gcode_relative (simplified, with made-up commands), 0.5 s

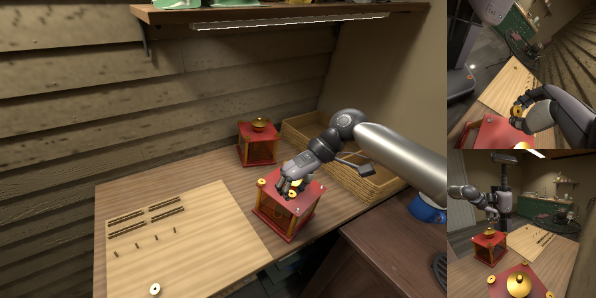R 462 -181 198, -1 0 -100, -20 98 0, 16, tips 12 25 104, 20 54 105, 5 53 105, -8 36 47. Base. Camera 137 -4 594, 79 -2 -61, -2 -100 0

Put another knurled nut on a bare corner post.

G91 G1 X50.1 Y-87.4 Z-1.2 A0.2 B0.2 C-9.1 S0.7
